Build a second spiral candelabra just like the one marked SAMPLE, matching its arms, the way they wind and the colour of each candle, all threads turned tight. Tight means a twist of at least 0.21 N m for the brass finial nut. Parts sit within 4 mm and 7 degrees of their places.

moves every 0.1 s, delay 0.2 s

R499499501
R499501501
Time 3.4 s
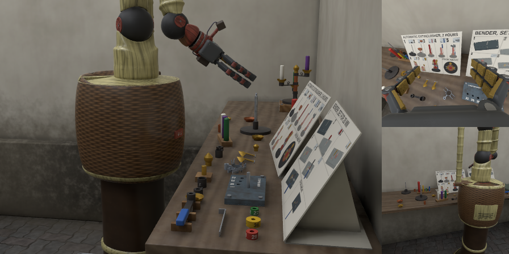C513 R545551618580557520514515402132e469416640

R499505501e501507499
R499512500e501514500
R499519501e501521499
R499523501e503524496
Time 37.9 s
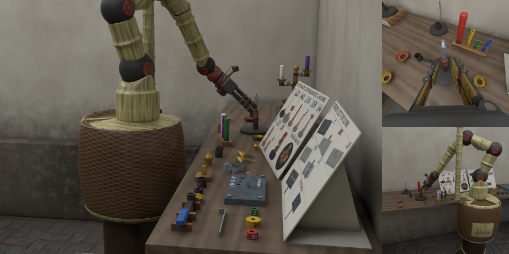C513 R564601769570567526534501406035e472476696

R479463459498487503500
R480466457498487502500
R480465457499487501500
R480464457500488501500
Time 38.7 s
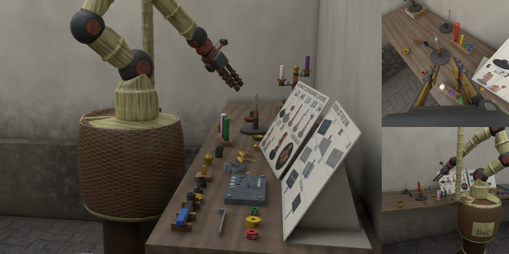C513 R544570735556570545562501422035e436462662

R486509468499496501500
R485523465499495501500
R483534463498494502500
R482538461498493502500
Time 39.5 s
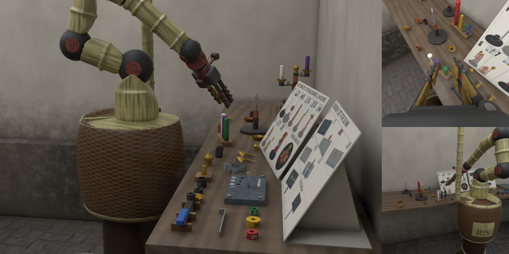C513 R532584708547572552574501432035e416474672

R485539465498494502500
R487536471498495501500e543501498
R493528483498496501500e538497490
R498522494e530497487
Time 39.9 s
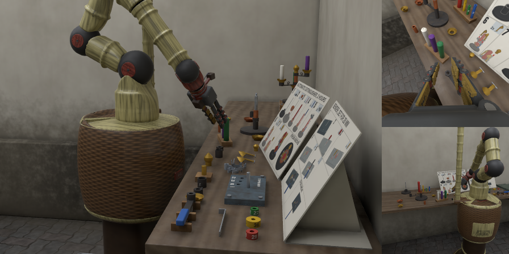C513 R526603691540574554580500440035e430476679

R499512499498499501500e516498491
R499503500e505498497
Re499499499
R498499500
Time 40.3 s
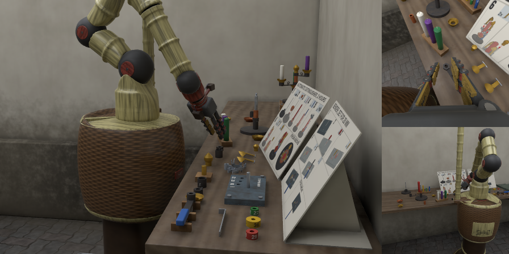C513 R525611688538575554582500443035e443475675

hold
hold
R500499499
hold
hold
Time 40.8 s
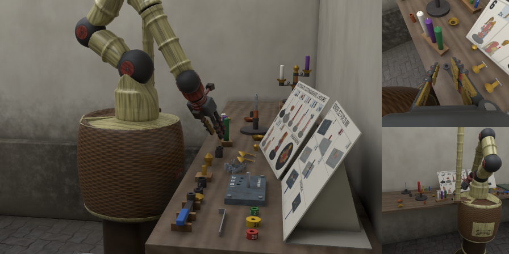C513 R525611689538575554582500442035e442475675

hold
R502507503e511502494
R505516507e522504489
R506522508e528506488
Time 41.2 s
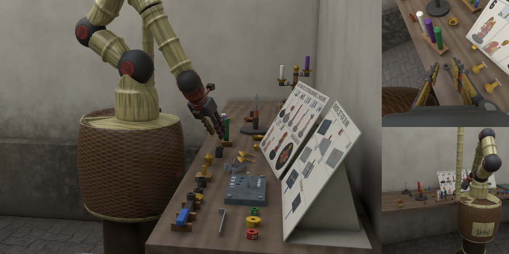C513 R525611689538575554582500442035e443475675

R506521506e528506490
R503519505e526506491
R501515503e522505493
R500508501
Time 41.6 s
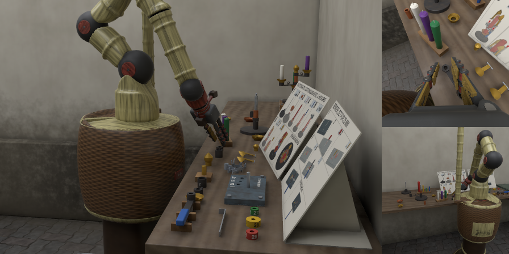C513 R528620692537576554582501443035e453477671

R499502500
hold
R498499500500501500465
hold
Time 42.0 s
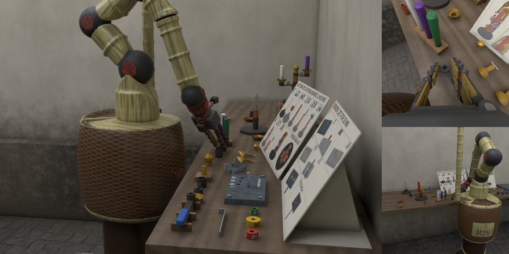C513 R529624693537575554582500443035e459478669

hold
hold
R499498499
hold
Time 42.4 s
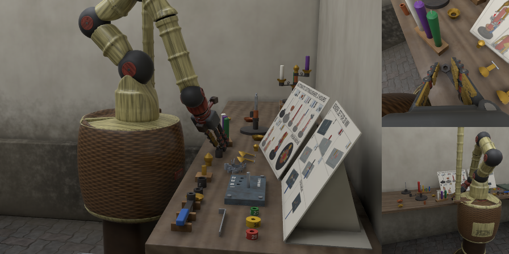C513 R528624693538576554581500442033e459478669

hold
hold
hold
hold
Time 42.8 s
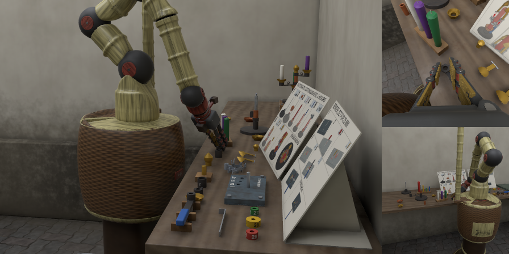C513 R528624693538576554581500442023e459478669

R499487500
R499474500500501499500
R500459499500505499500
R499450500500509500500
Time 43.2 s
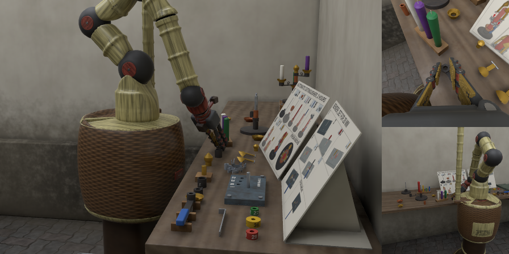C513 R528623693538575554581500442023e458477669

R501444502500511501500
R503443507501512500500
R506445514501512500500
R508448520501512500500
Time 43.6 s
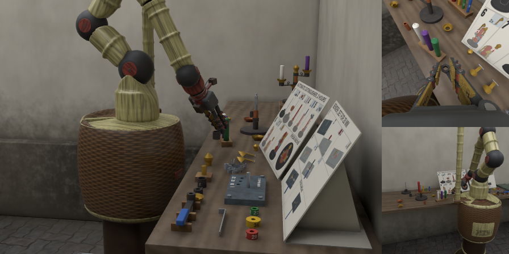C513 R528604693544576548574499433023e442465674

R511457526500511500500
R512467530501510500500
R514475533501509500500
R515480536501509499500
